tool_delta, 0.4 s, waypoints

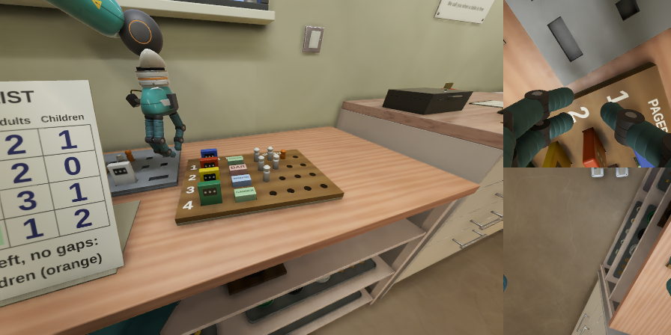R 284 -234 -82, 0 100 0, -70 0 72, 126, tips 0 -75 146, 12 74 147, -12 74 147. L -206 179 404, 1 100 0, 26 0 96, 21, tips 0 20 146, 12 -19 147, -12 -19 147. Base. Head 46 30. Camera 1059, 0 51 86, 100 0 0

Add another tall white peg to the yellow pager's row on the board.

R500500500 L645480498500501497501t500500500i500500500m500500500 B500500500
